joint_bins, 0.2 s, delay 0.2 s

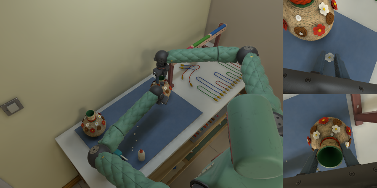R joints 83 56 -93 96 -95 81 -137, 814 -389 969, 0 0 -100, -6 -100 0, 54. L joints 65 9 -83 93 61 -66 7, 702 -299 904, 12 -45 -89, -97 -25 -1, 23. Torso joints 755. Base. Camera 53 427 2083, 51 -42 -75, -67 -74 -4

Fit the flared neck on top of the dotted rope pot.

128 128 128 128 128 128 128 162 128 123 116 128 129 115 135 53 128 128 128 128
